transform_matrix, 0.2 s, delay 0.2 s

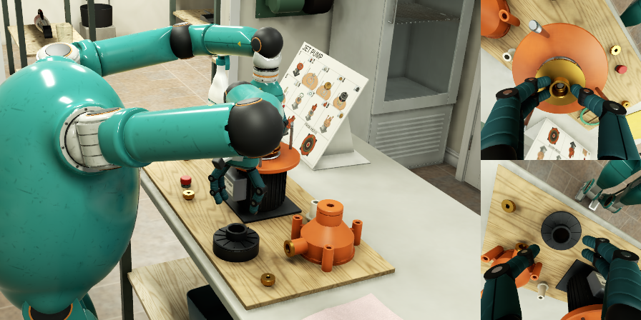R 314 -219 137, 0 0 -100, -52 85 0, 66, tips 0 -42 146, 12 41 147, -12 41 147. L 460 -41 198, 0 0 -100, -67 74 0, 30, tips 0 24 145, 12 -23 146, -12 -23 146. Base. Camera -228 -1359 813, 39 82 -42, 91 -42 4
right matrix: -0.852 -0.524 -0.004 0.314 -0.524 0.852 -0.004 -0.219 0.005 -0.001 -1.000 0.137; gripper: 0.066; thumb: 0.000 -0.042 0.146; index: 0.012 0.041 0.147; middle: -0.012 0.041 0.147
left matrix: -0.739 -0.674 0.005 0.460 -0.674 0.739 0.003 -0.041 -0.006 -0.001 -1.000 0.198; gripper: 0.030; thumb: 0.000 0.024 0.145; index: 0.012 -0.023 0.146; middle: -0.012 -0.023 0.146
base: 0.000 0.000 0.000

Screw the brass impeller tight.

right matrix: -0.852 -0.524 -0.004 0.315 -0.524 0.852 -0.004 -0.219 0.005 -0.001 -1.000 0.137; gripper: 0.065; thumb: 0.000 -0.041 0.146
left matrix: 0.067 -0.998 0.000 0.459 -0.998 -0.067 0.006 -0.042 -0.006 -0.001 -1.000 0.198; gripper: 0.039; thumb: 0.000 0.028 0.145; index: 0.012 -0.027 0.146; middle: -0.012 -0.028 0.146
